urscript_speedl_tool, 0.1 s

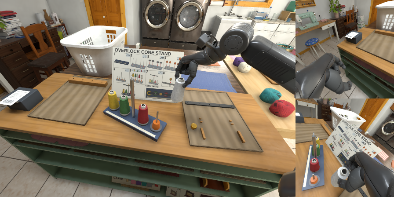R 145 284 441, -23 97 -11, -42 0 91, 22, tips 16 21 124, 16 70 125, 6 45 63, -10 43 56, -22 42 51. L -523 405 170, 29 88 37, 79 0 -62, 26, tips 15 -19 124, 15 -75 126, 7 -43 74, -10 -41 66, -21 -39 60. Base. Head -22 36. Camera 1339, 2 65 76, 100 -3 0

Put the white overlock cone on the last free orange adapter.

speedl(in_tool([0.213, -0.019, 0.040, 0.13, -0.01, -0.57]), a=5) # right
rq_move(237) # right
set_thumb([0.000, 0.000, 0.000]) # right
set_index([0.000, 0.000, 0.000]) # right
set_middle([0.000, 0.000, 0.000]) # right
set_ring([0.000, 0.000, 0.000]) # right
set_little([0.000, 0.000, 0.000]) # right
speedl(in_tool([0.000, 0.000, 0.000, 0.00, 0.00, 0.00]), a=5) # left
rq_move(185) # left
set_thumb([0.000, 0.000, 0.000]) # left
set_index([0.000, 0.000, 0.000]) # left
set_middle([0.000, 0.000, 0.000]) # left
set_ring([0.000, 0.000, 0.000]) # left
set_little([0.000, 0.000, 0.000]) # left
set_base([0.000, 0.000, 0.00])
set_head([0.00, 0.00])
